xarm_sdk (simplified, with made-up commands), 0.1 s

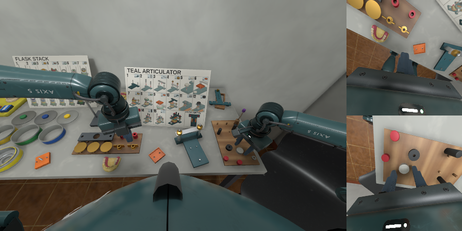R 373 -308 42, 1 1 -100, 91 41 1, 41. L 363 146 152, 0 0 -100, 28 -96 0, 0. Base. Head -2 47. Camera 109 -2 533, 69 -2 -73, -3 -100 0
right.set_servo_cartesian([373.0, -307.8, 41.8, 179.6, -0.2, 114.2])
right.set_gripper_position(320)
left.set_servo_cartesian([363.0, 146.3, 152.4, 179.8, 0.0, 16.3])
left.set_gripper_position(0)
base.move(0.0, 0.0, 0.0)
head.move(-1.7, 46.7)

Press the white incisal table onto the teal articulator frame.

right.set_servo_cartesian([372.4, -307.9, 28.6, 179.6, -0.2, 114.2])
left.set_servo_cartesian([362.9, 146.0, 152.0, 179.8, 0.0, 16.3])
left.set_gripper_position(3)
